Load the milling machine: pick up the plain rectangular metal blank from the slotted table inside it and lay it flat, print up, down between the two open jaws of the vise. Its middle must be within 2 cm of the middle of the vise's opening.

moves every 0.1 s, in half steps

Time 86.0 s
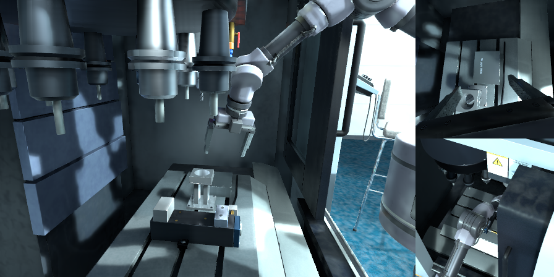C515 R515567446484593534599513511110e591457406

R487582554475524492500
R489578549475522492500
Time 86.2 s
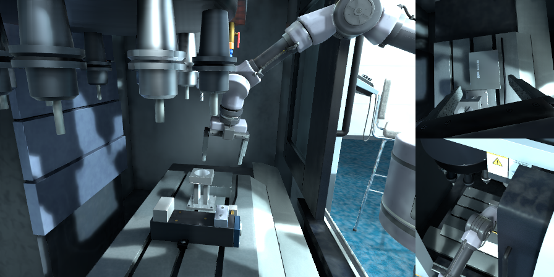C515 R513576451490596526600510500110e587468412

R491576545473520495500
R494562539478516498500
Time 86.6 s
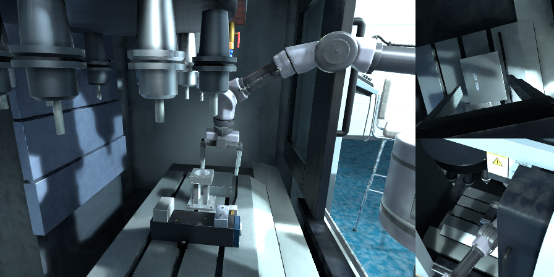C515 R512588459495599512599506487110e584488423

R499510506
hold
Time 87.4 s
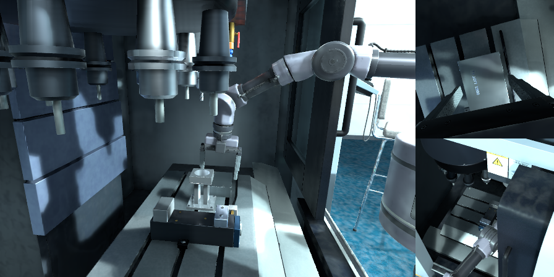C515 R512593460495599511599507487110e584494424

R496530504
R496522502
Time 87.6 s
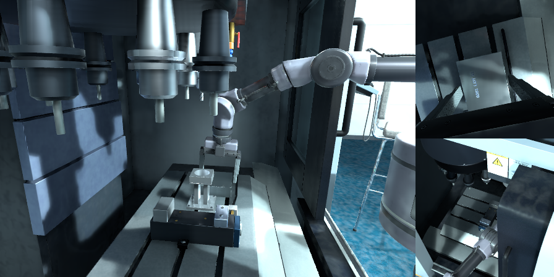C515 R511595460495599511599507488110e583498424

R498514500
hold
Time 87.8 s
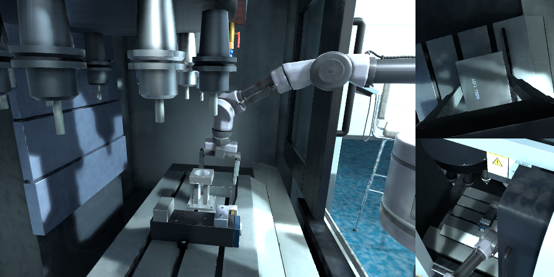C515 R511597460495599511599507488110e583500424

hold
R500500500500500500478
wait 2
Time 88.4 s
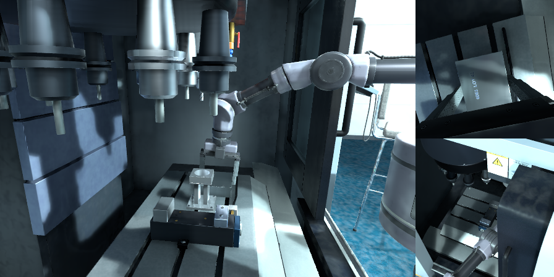C515 R511597460495599511599507488105e583500424

hold
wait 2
R500488500
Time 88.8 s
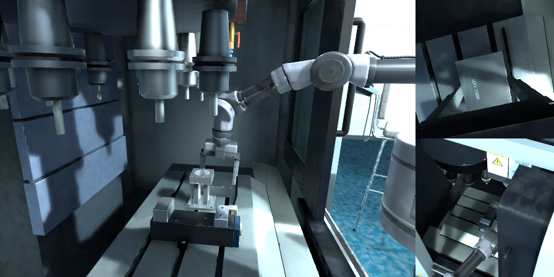C515 R511597460495599511599507488105e583500424

R500474502
R502452504502500502500
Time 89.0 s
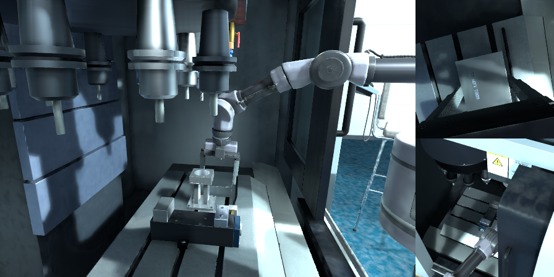C515 R511597460495599511599506488105e583498424

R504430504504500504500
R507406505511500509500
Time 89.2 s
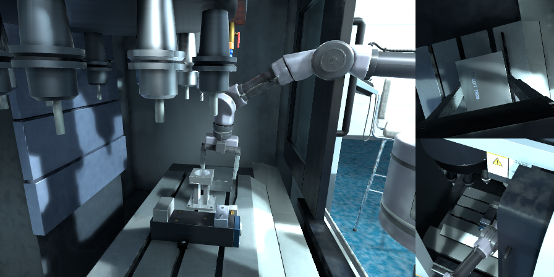C515 R512590461494599512599508488105e584491424

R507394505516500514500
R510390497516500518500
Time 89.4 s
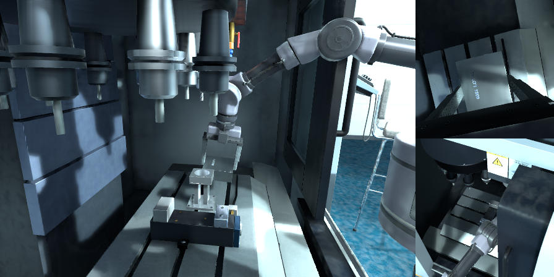C515 R512580462488598518598515489105e587477422

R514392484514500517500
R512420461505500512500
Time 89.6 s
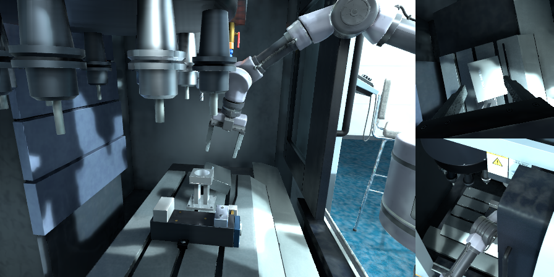C515 R514568460480595524597523490088e591463419

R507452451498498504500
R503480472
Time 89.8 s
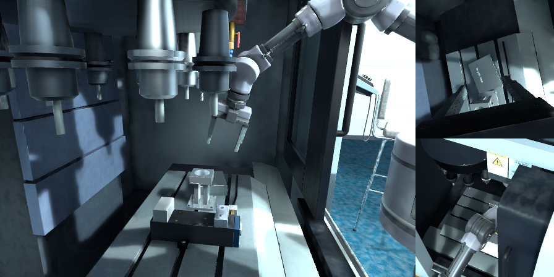C515 R514562455477595523596525491088e594457416

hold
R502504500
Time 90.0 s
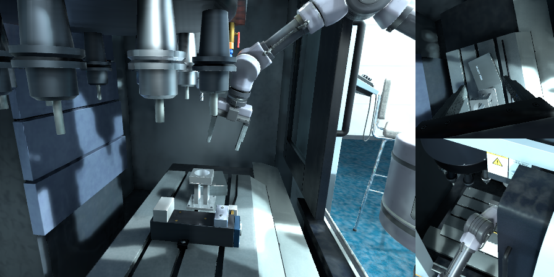C515 R514561454478595523596525491088e594456415

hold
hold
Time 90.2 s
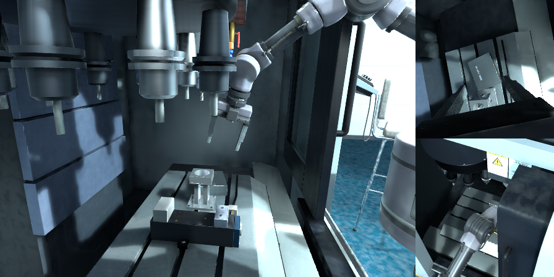C515 R514561454478595523596524490088e594456415

R494520505500498496522
R485544510501494492500
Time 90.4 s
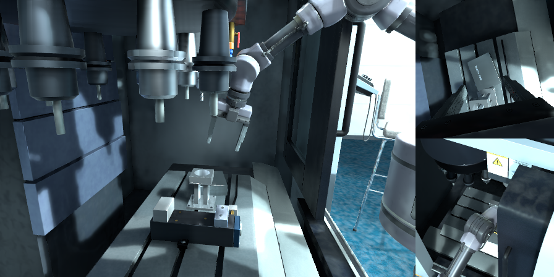C515 R514563454479595523597523491088e593458416

R475566515501490488500
R470582517503488486500
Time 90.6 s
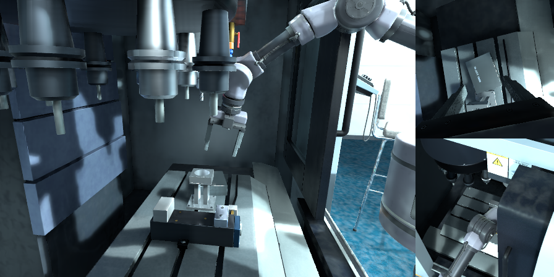C515 R511570456483596522598518495096e589466417

R472590521501484486500
R474588523497482490500
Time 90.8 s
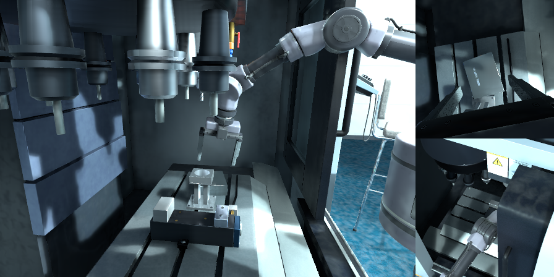C515 R508579458488597521599512500110e585479419

R482570524493484495500
R488548521494488499500
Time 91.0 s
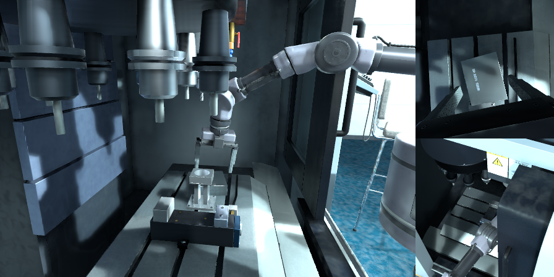C515 R507587460490598518599509506110e583491422

R493526513
hold
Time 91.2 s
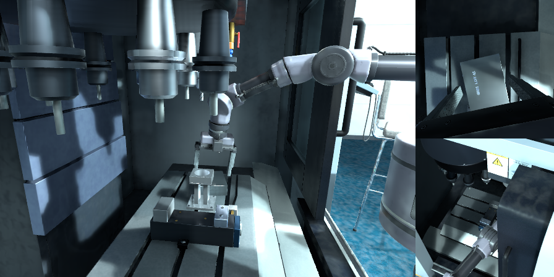C515 R506590462490598516599509508110e583497423

hold
hold
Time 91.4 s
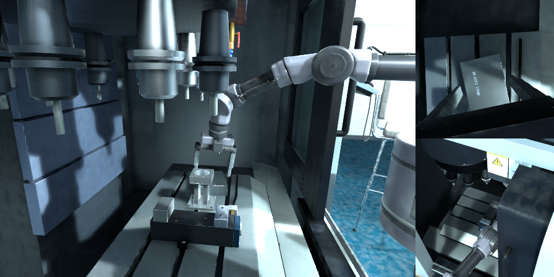C515 R506591462489598517599510508110e583496423

R498512502
R496524502
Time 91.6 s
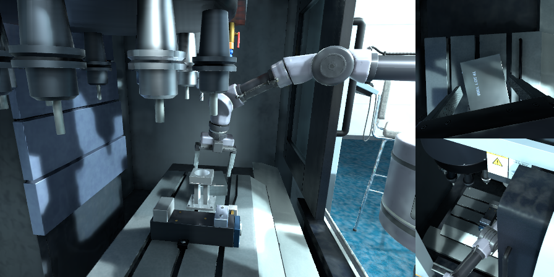C515 R506591462489598517599510508110e583497423

R496532502
R494532503
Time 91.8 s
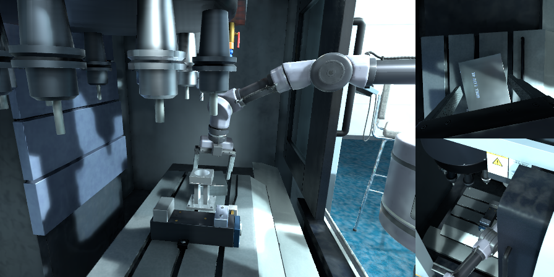C515 R505595462489598517599510508110e583502423

R496528504
R496522502
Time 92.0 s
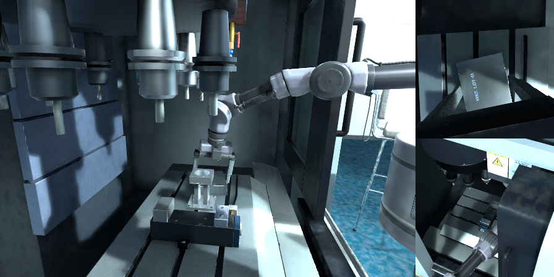C515 R505597462489598517599510508110e583507423

hold
R500504500
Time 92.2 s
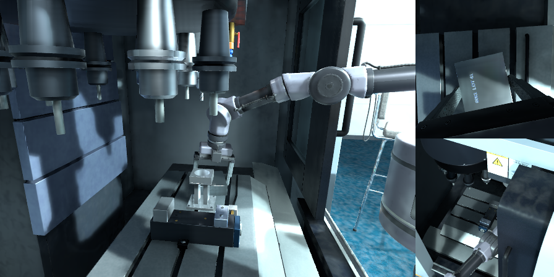C515 R505600463489598517599510508110e583509423

hold
R500500502500500500478
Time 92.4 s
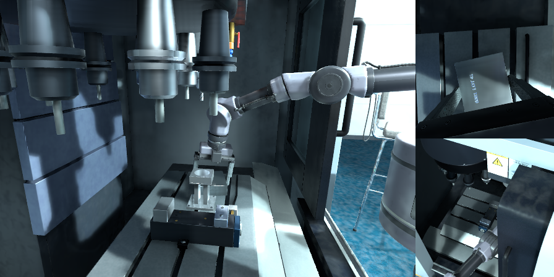C515 R505600463489598517599510508110e583508423

hold
hold
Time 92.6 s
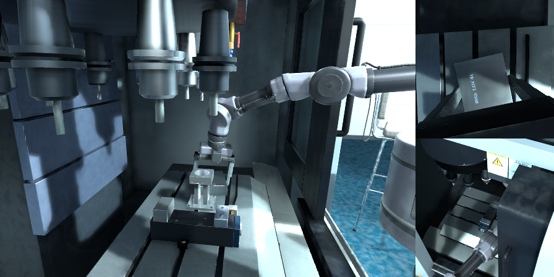C515 R505600463489598517599510508110e583509423

hold
hold
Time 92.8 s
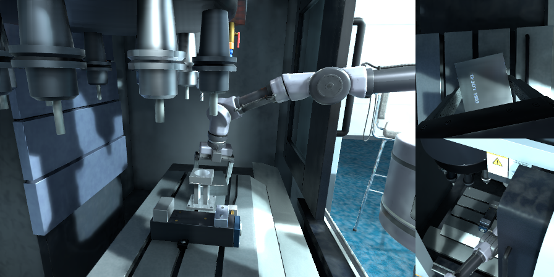C515 R505600463489598517599510508106e583509423

hold
R500488500
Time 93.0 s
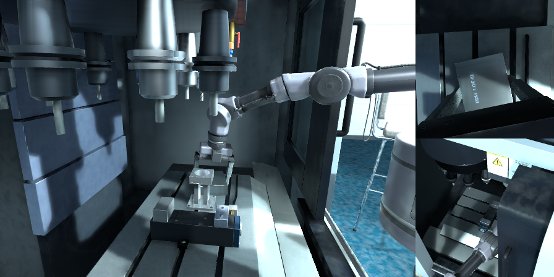C515 R505600463489598517599509508106e583509423

R500476500
R500454502500500502500
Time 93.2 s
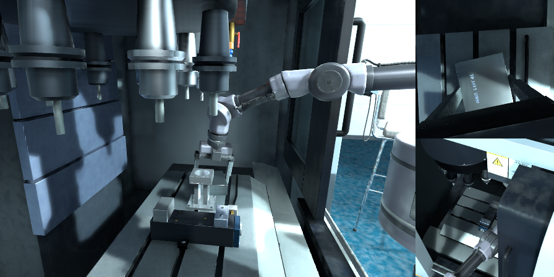C515 R505598463489598517599510508105e583506423

R505436506502500504500
R509420509507500507500
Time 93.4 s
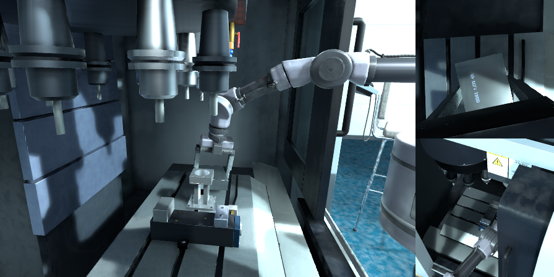C515 R505592464487597518599512509104e583498424

R511400511512500515500
R514390503514502521500
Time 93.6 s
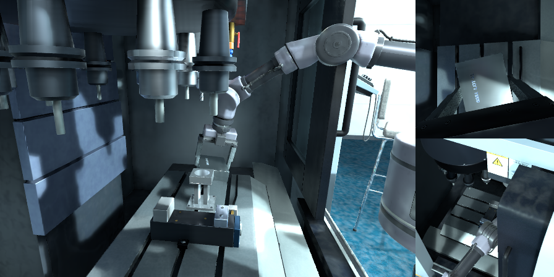C515 R506581465480595524598519509104e585484423

R517390490517502524500
R517402466512502521500
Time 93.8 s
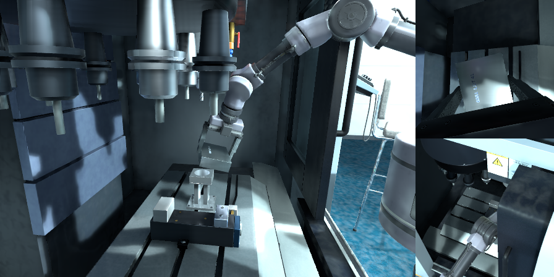C515 R507573465473592529596526510104e589468420

R512416442506502516500
R506434425501504510500
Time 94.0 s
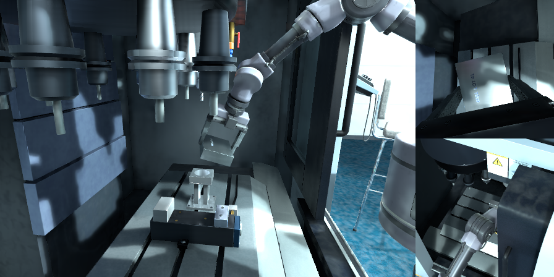C515 R509563457466589531594533509104e593458416

R503448413497504508500
R498464404493506507500
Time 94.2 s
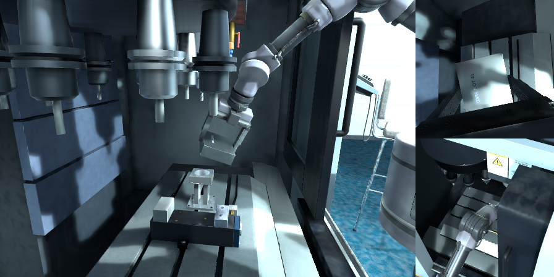C515 R509559447464588530593535507104e595452411

R494474400490506505500
R490484401488506505500
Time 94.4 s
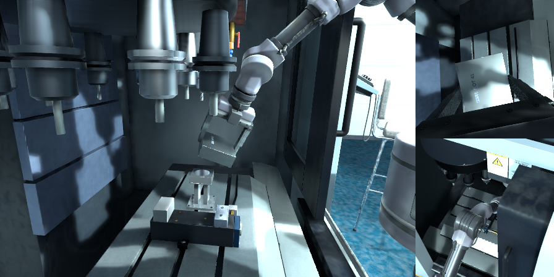C515 R508557436464589527593537503104e596450406

R486492401488506505500
R482502401488508503500
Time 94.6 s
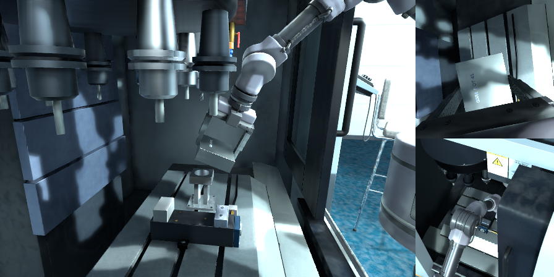C515 R507558426463590524592538498104e596449401

R476510402486508501500
R472520406488506501500
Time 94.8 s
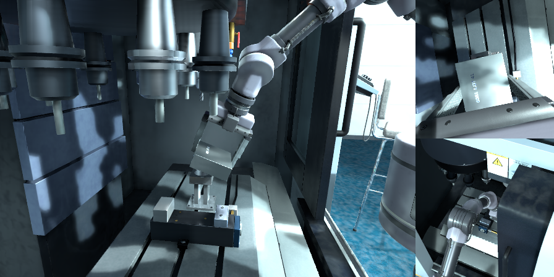C515 R504560415464591521592538493104e594451397

R467526413490504501500
R462534421490504501500
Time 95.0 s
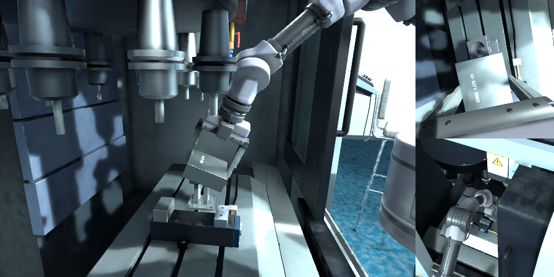C515 R500564406465592518592537490104e591455393

R459538434492504501500
R461538450496502502500
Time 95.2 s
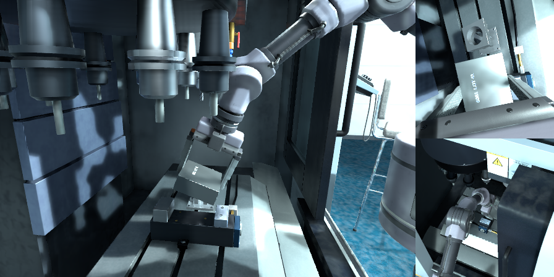C515 R495570400466593516592536487104e587462390

R464534465496500502500
R472524479
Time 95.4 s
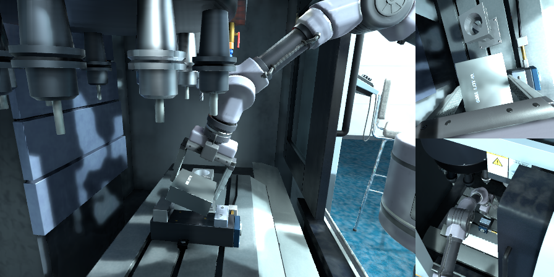C515 R492574396466593515592536487104e584468389

R479516488
R487504493
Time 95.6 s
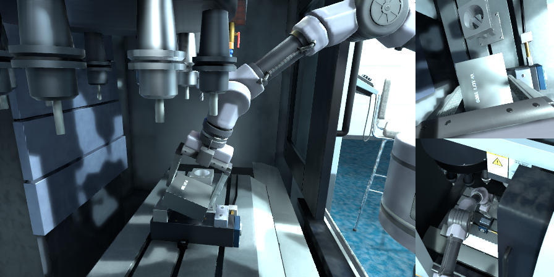C515 R490577396466593515592536487104e582472388

hold
hold
hold
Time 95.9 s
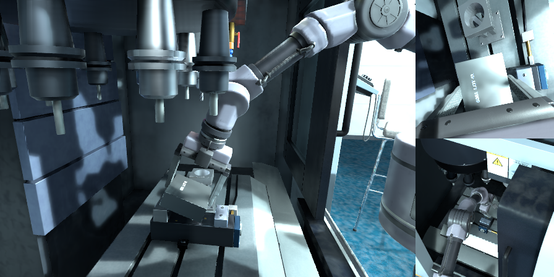C515 R489577395466593515592536487104e582473388

R502502500504502504500
R502512500506502503500
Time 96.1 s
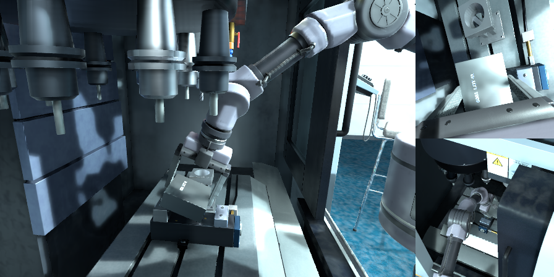C515 R489577396465592517592537487104e582473387

R502514498506500501500
R500514500504500502510
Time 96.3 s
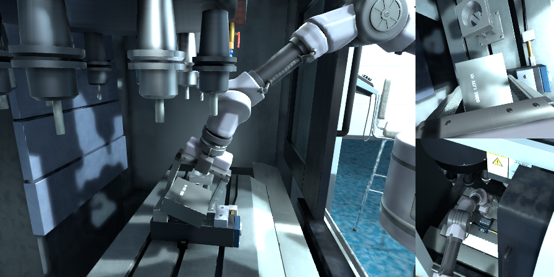C515 R489580395465592518592538487104e581475387

hold
R502502502502500500500
